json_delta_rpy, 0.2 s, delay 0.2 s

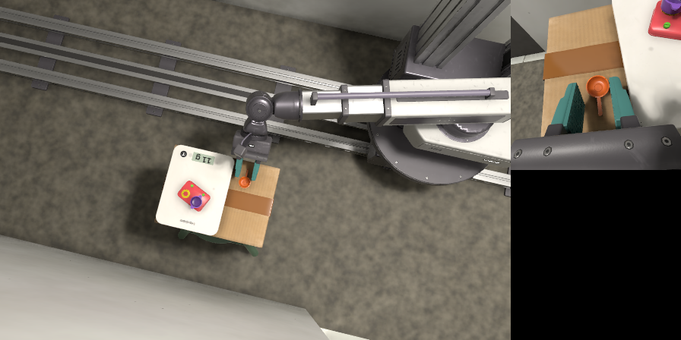R 343 -540 453, 84 1 -54, 1 -100 0, 33. Base. Camera 524 -472 1665, -16 -4 -99, -22 97 0

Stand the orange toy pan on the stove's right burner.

{"arm": {"position": {"x": 0.3, "y": 0.2, "z": -1.3}, "rotation": {"roll": 0.1, "pitch": 0.3, "yaw": 0.0}}}
